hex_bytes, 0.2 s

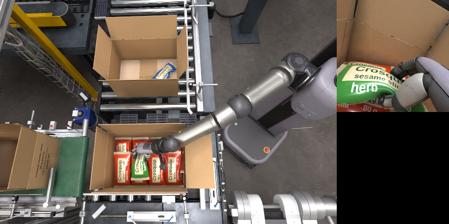R -166 946 90, -33 87 -37, -92 -22 31, 31, tips 13 13 105, 18 57 106, 3 57 105, -10 52 102. Camera 1095, -3 95 31, 100 4 0

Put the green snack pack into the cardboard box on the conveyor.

85582876B800800800A75800800800800800800800800800800800800
